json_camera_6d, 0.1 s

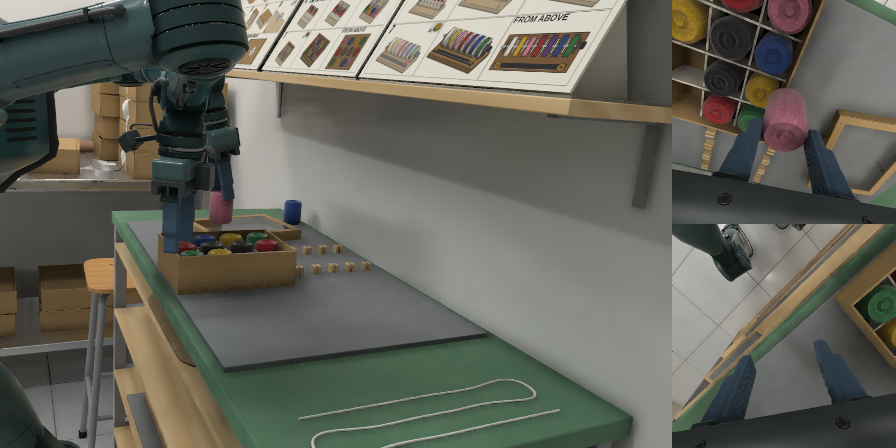R -228 21 912, -9 97 23, 7 -23 97, 57. L -212 -62 1173, 10 93 36, -56 -25 79, 41. Base. Camera 369, 9 -97 -22
{"right": {"position": [-0.228, 0.021, 0.912], "rotation": [-0.993, -0.105, 0.047, 0.070, -0.226, 0.972], "gripper": 0.057}, "left": {"position": [-0.212, -0.062, 1.173], "rotation": [-0.821, 0.278, -0.499, -0.563, -0.245, 0.789], "gripper": 0.041}, "base": [0.000, 0.000, 0.000]}

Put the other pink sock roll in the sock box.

{"right": {"position": [-0.228, 0.021, 0.912], "rotation": [-0.993, -0.107, 0.048, 0.071, -0.222, 0.973], "gripper": 0.057}, "left": {"position": [-0.167, -0.050, 1.142], "rotation": [-0.890, 0.253, -0.380, -0.438, -0.245, 0.865], "gripper": 0.031}, "base": [0.000, 0.000, 0.000]}
